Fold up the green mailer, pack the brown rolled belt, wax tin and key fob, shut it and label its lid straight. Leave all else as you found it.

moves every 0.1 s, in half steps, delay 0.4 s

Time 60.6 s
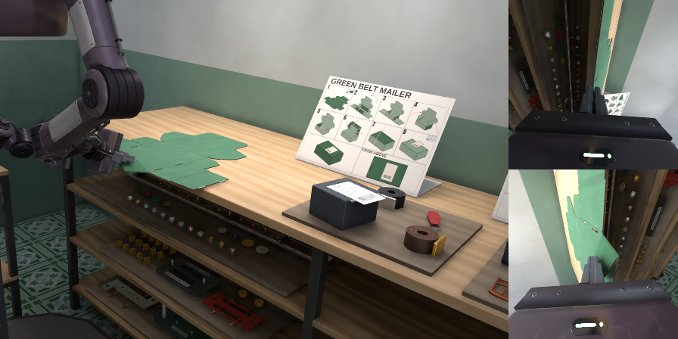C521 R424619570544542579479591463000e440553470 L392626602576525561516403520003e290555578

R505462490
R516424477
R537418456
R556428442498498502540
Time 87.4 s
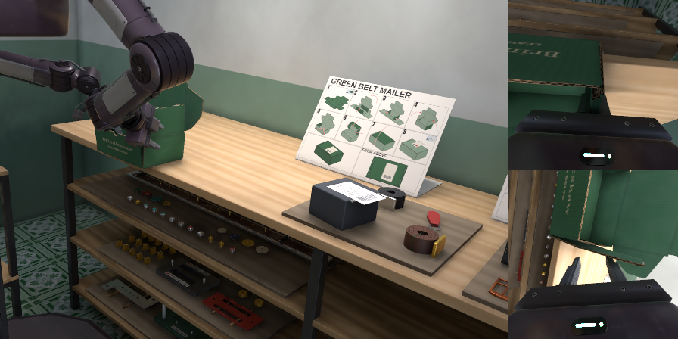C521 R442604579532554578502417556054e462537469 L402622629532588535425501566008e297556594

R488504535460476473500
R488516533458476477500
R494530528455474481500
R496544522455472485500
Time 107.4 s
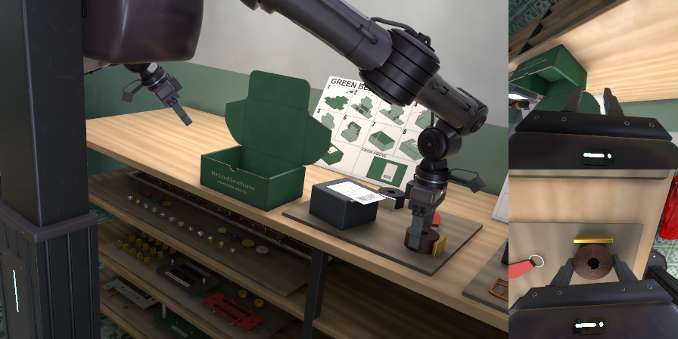C521 R599623483500600500442500418071e555527429 L463591578558579520467500594040e378560508

R494436506
R474412522504502498500
R451404543506504498500e515460479
R432410555506506498500e521448491
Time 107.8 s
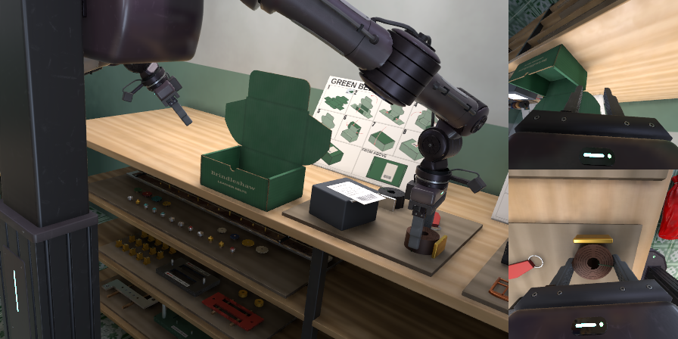C521 R599623482500600500442500418071e555527429 L463591578558579520467500594040e378560508

R421422563506506498500e522448506
R411440568504504498500e519456517
R403454567504504500500e518462531
R399468567504504500500e517466545
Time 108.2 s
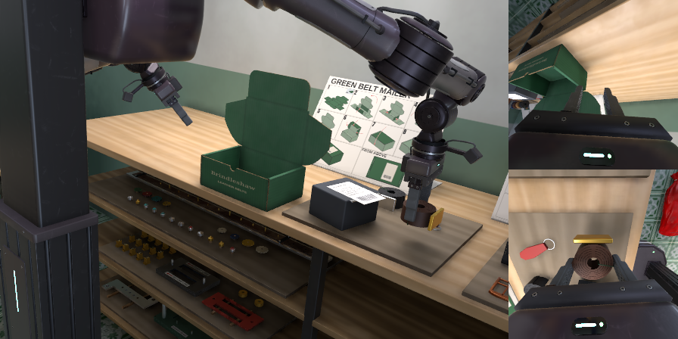C521 R594606487501600503441503419071e557521423 L463591578558579520467500594040e378560508

R397480567502504500500e514472557
R395490567500504500500e511472575
R393500567500504502500e508464589
R393508565500504502500e499466602
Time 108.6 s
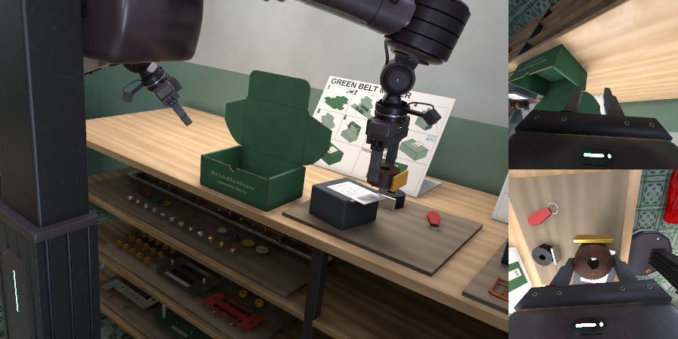C521 R576593501503600506438507421071e562511426 L462591578558579520467500594040e378560508

R395512565498504500500e489484605
R397518565496504502500e476492615
R399522563496502502500e464504614
R399522567494502502500e452516609
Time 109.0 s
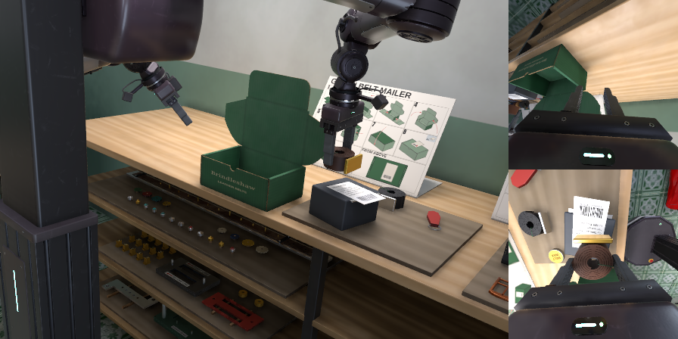C521 R553591516502600507436507423071e564504441 L462591578558579520467500594040e378560508

R403530563492502503500e440522606
R435560544e447532576
R473588518e463544536
R496592498e477544512
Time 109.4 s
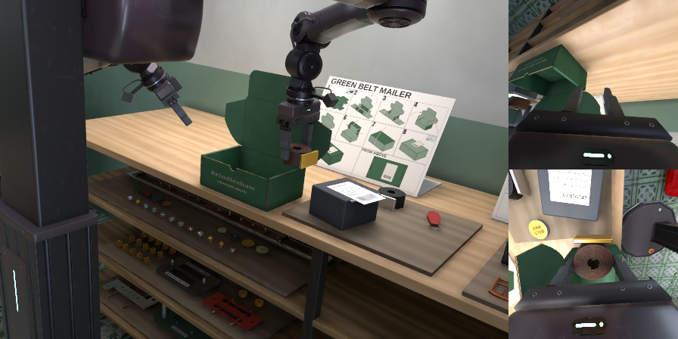C521 R530595530502600504434504425071e559501465 L462591578558579520467500594040e378560508

R509582491
R507564492
R502546496500502500510
R500522498
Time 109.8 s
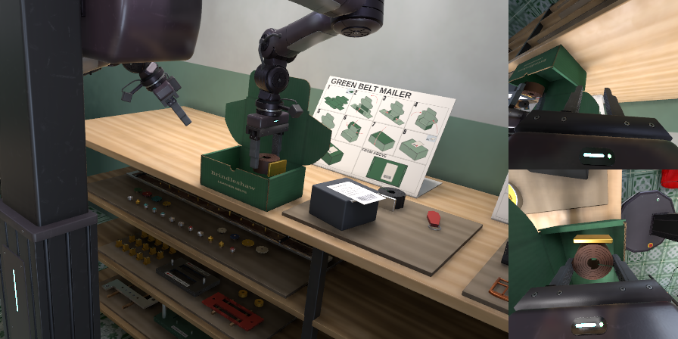C521 R515609541501600499433500425071e548509482 L462591579559579520467501594040e378560508

hold
hold
hold
hold
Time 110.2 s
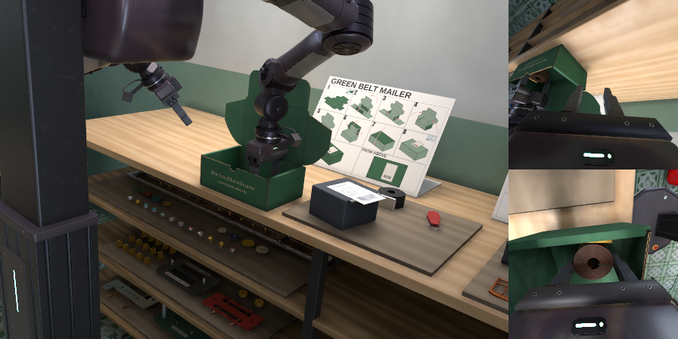C521 R517624540500600500433500426071e544516483 L462591578558579520467500594040e378560508

R500500498
hold
hold
hold
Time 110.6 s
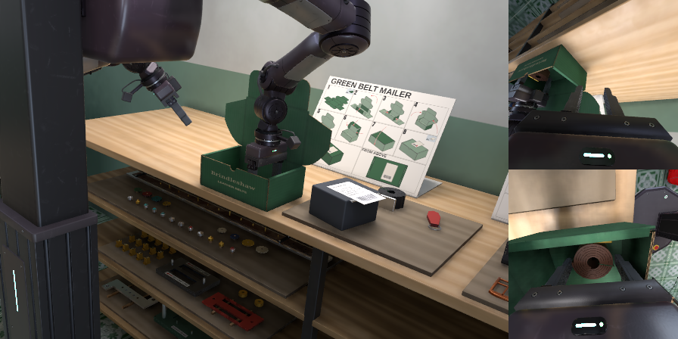C521 R517624540500600500433500426081e544516483 L462591578558579520467500594040e378560508

hold
R500498496
R502498494
hold
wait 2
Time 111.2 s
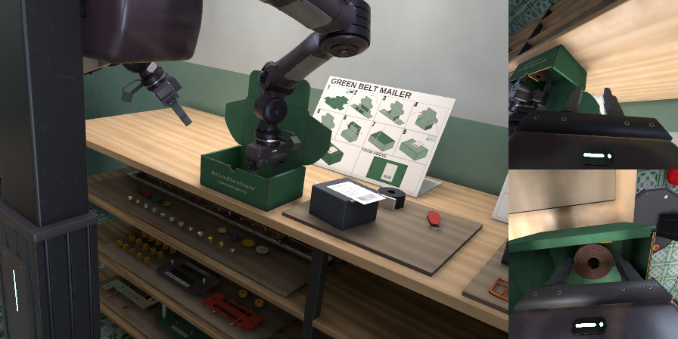C521 R517624540500600500433500426081e544517483 L462591578558579520467500594040e378560508

R498466498 L498494498e491498511
R498432498 L498490498e485494519
R498404502 L500488496e483494521
R500394498502500500507 L500488496e484494523
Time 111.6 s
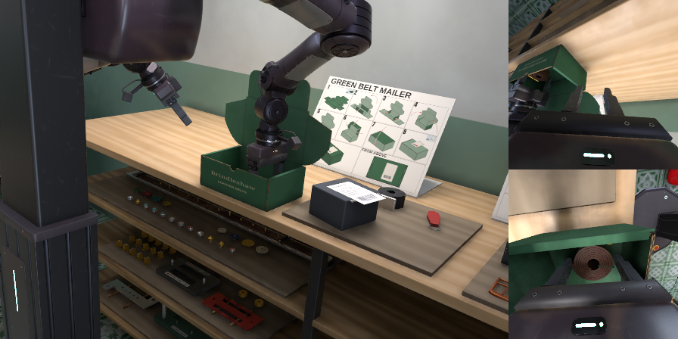C521 R517624539500600500433500426081e545516482 L462591578558579520467500594040e378560508

R514398479508508499500 L500488498e484492523
R529408456514518495500 L500488498e485492521
R546416449518524495500e550446419 L500488496e485492521
R557418456518528495500e542438417 L500488496e484492523
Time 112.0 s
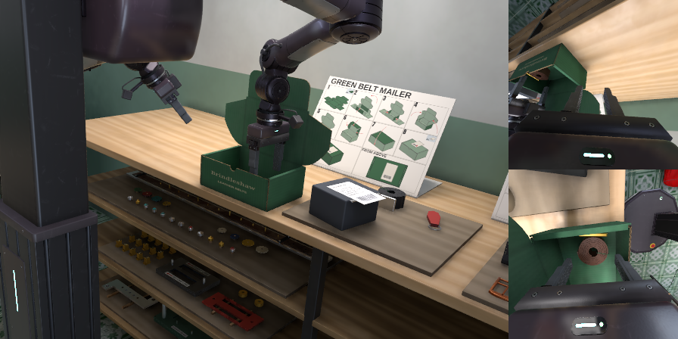C521 R517608540500600501433501426081e548510481 L462589578558579520467500594040e375559510

R562416478518530497500e529448426 L500488498e486492523
R564414502516532501500e518462439 L500490498e486492523
R569418521514534503500e511470459 L498490500e486490523
R574426533512538507500e504474478 L498488500e486488521
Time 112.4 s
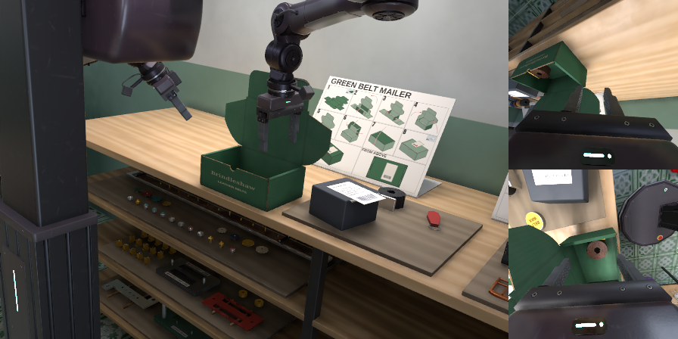C521 R524589532505599512423511437088e558499468 L462587578558579520467500594040e371557514

R581444544507542509500 L498488498e486488521
R587464548505544510500 L500490498e486488523
R587494544501546514500 L500490498e486488523
R586524538499548514500 L498488498e488488521
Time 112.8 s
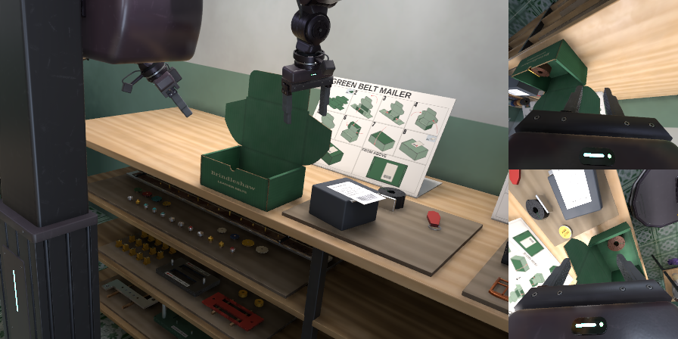C521 R539570534508597522410516460088e564489453 L462585578558579520467500594040e368555519

R576558525497548514500 L498488498e495494518
R565574515495544514500 L500488498e501498514
R538554505495526508500
R510518499 L498498498
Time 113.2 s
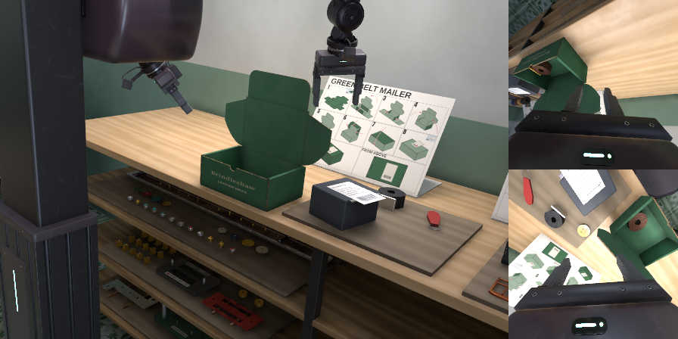C521 R559565544506598521400508494088e563487456 L462583578558579520467500594040e364552523

hold
hold
R498498498500500500500
hold
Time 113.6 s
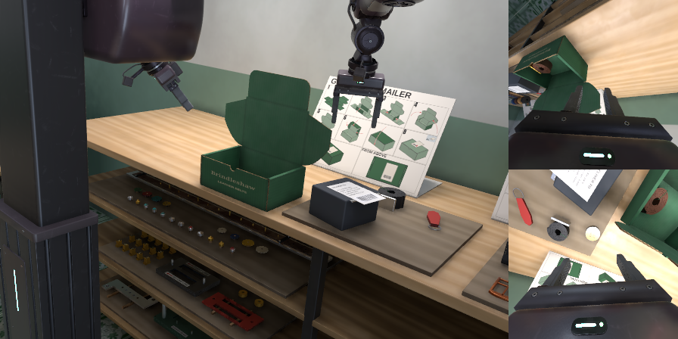C521 R570577548503599517402500519088e561493463 L463581578558579520467500594040e363551525

L500498500
hold
L500498498
hold
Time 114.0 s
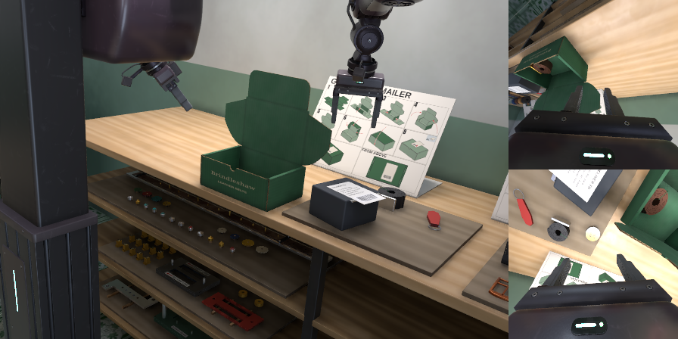C521 R570577547503598517402500519088e561493463 L462581578558579520467500594040e363551525

hold
hold
R498504498 L498502498
R498518498e498520504 L498516498e502518504
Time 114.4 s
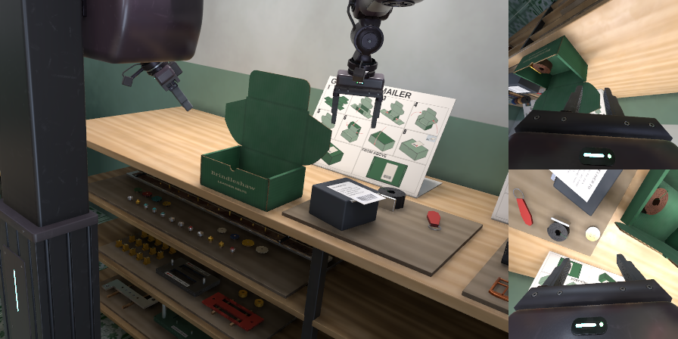C521 R570577547503599517402500519088e561493464 L463581578558579520467500594040e363551525

R498532496e498536504 L498532498e504536506
R500540498e498542504 L500542498e504544506
R500536500e498540504 L500536498e504542506
R498526498e500532504 L498526498e504534506
L498510498e502516506
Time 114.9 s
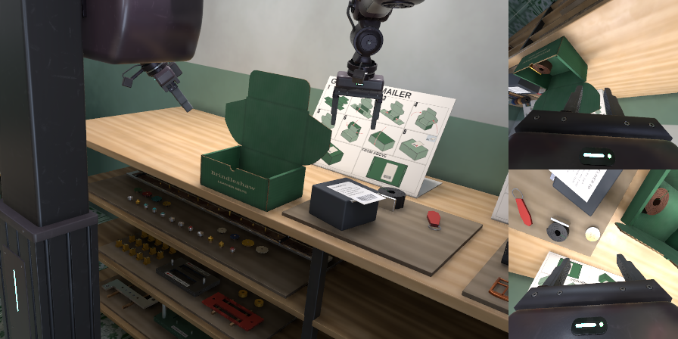C521 R570579547503599517402500519088e561495464 L462583578558579520467500595040e363552525

hold
hold
hold
hold
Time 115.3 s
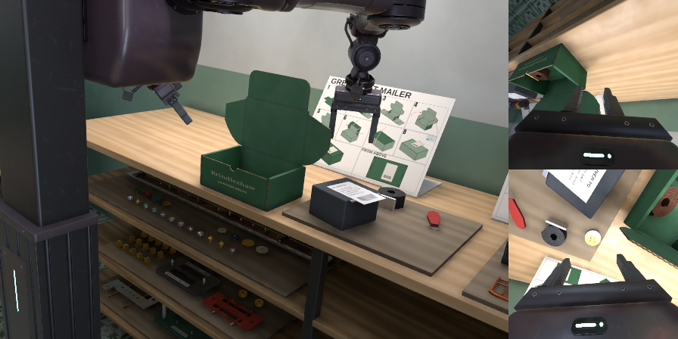C521 R570588547503599517402500519088e561503463 L462591578558579520467501594040e363561525

R514544501
R524588502500500502500
R508606503
R486604505502500498500
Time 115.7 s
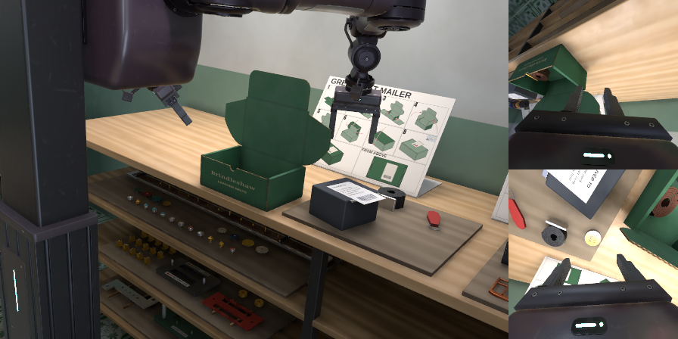C521 R570587547503599517402500519088e561503463 L462591578558579520467500594040e363561525

R485592507
R495578510
R499564510e473532540
R501554508
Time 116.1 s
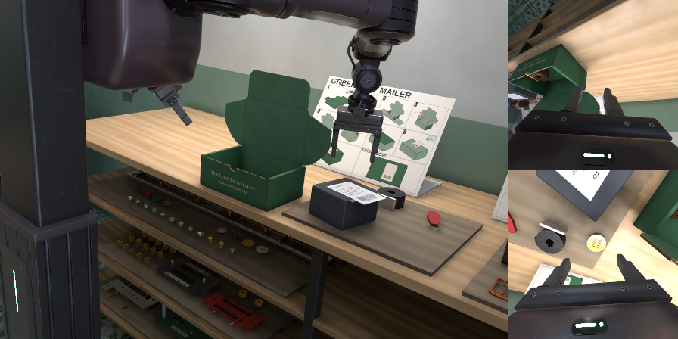C521 R573603548502599516402499519088e558511467 L463591578558579520467500594040e363561525

R502528504
hold
hold
R500498496500500500460
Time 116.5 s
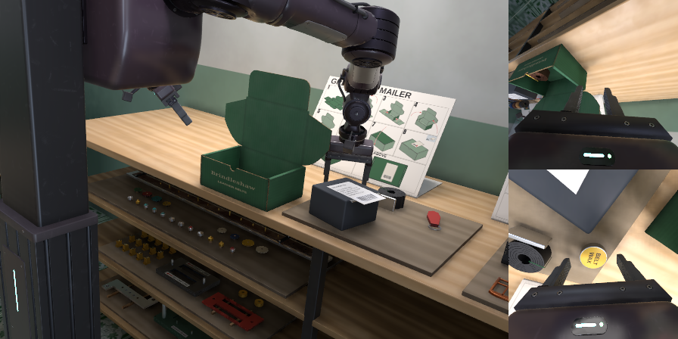C521 R571621550503599517402500519088e553520473 L462591578558579520467500594040e363561525

R500498498500500500460
R498498498500500500460
hold
hold
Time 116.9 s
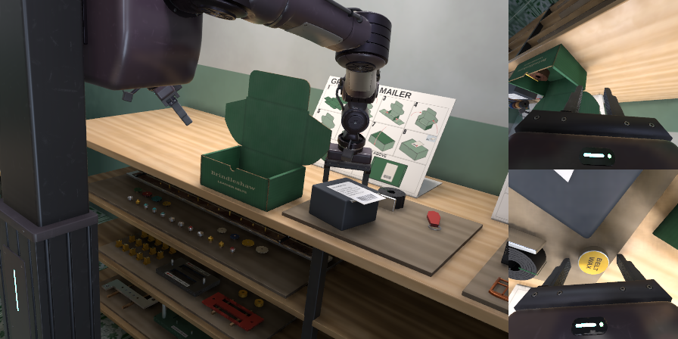C521 R571625551503598517402500519088e552522475 L462591578558579520467500594040e363561525

R500498496500500500460
R500498498500500500460
R498498498500500500490
R498498498500500500490
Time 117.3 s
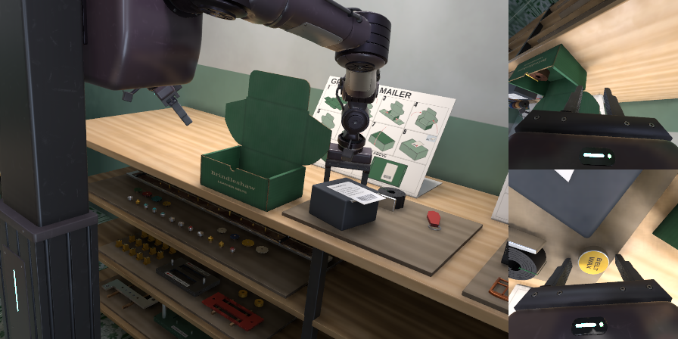C521 R571625551503598517402500519075e552522475 L462591578558579520467500594040e363561525

R498498498500500500490
hold
hold
hold
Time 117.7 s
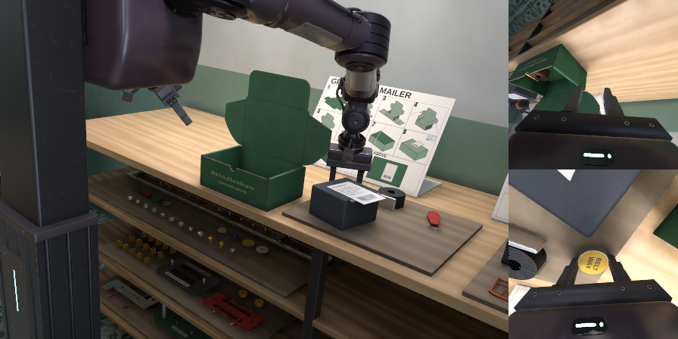C521 R571625551503598517402500519056e552522475 L462591578558579520467500594040e363561525

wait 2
R498470496
R501438492502502502500
R514420471505506512500
R526416446508508523500
R536408422510508529500
R532402410510510531500e533458400
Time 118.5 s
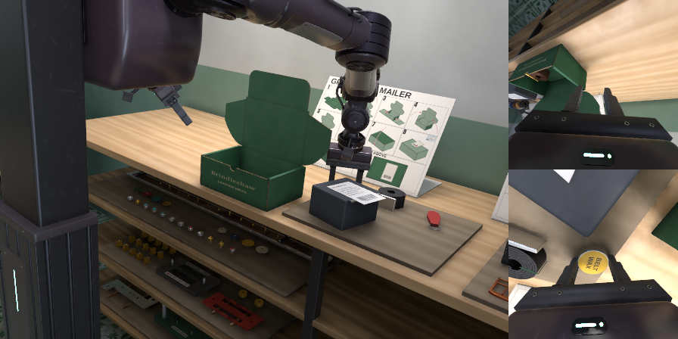C521 R571623551503599517402500519056e552521474 L462591578558579520467500594040e363561525

R512400411510512531500e525460400
R483406421508512531500
R444422438506514530500
R411438458504514526500
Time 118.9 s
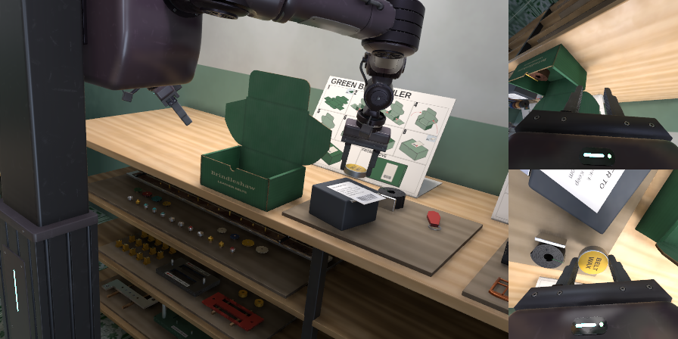C521 R576605541491597522404486523056e561513458 L462591578559579520467501595040e363561525

R389470486501514516500
R379500514497512508500
R378518532494510502500e500516522
R383524542492508495500e502514550
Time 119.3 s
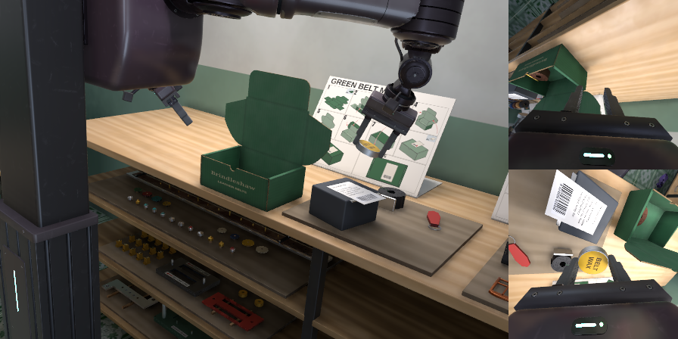C521 R573585525472591530412463531056e565507435 L463591578558579520467500595040e363561525

R388530546493506489500e501516572
R392534549493506485500
R394534555491506483500
R394534557489506481500
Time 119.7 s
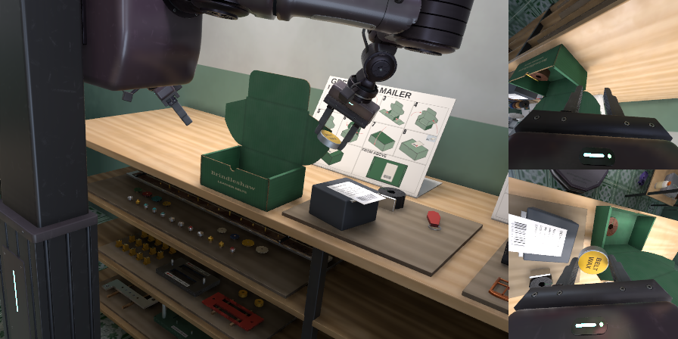C521 R548583525469590531419458540056e564509430 L463591578558579520467500594040e363561525

R393530567490506477500
R393528573488506471500e424506667
R401532569488506469500e401500661
R414542560490506471500e388504637
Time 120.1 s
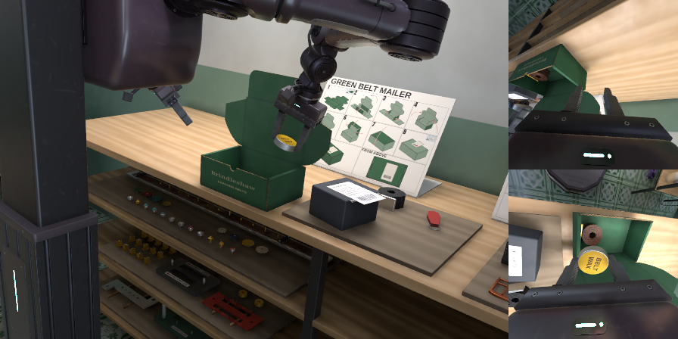C521 R524591537480594527417469546056e563514450 L463591578558579520467500594040e363561525

R443568534493502481500
R475590512499500492500
R498594498
R507582492
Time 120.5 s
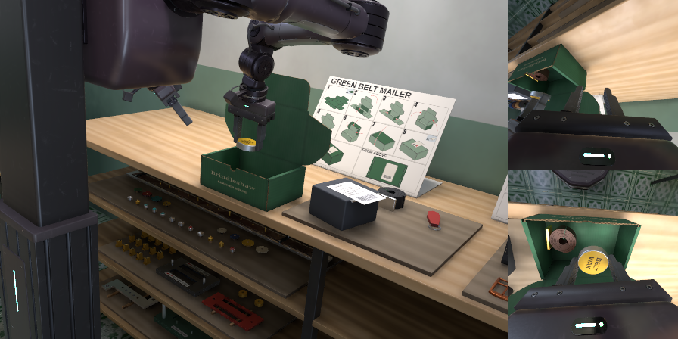C521 R502598552500598518415491552056e547516484 L462591579558579520467500594040e363561525

R505564492
R500546496500500500510
R498524498
hold
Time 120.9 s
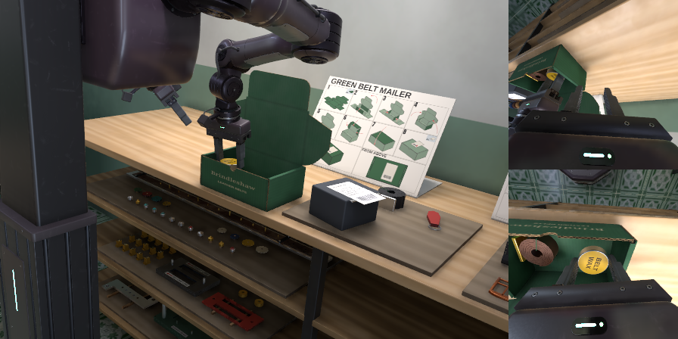C521 R494616557510598515416501554056e534524494 L462591578558579520467500594040e364562525

hold
hold
hold
hold
